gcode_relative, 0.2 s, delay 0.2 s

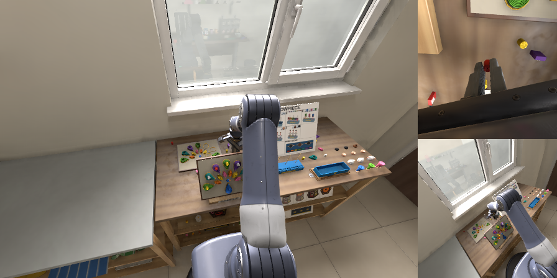R 597 -115 62, 3 -5 -100, 93 37 0, 11. Base. Camera 22 138 785, 69 -12 -71, -17 -98 0

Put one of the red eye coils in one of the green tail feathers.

G91 G1 X8.2 Y31.6 Z-2.3 A-1.4 B-0.1 C-5.9 S1.7
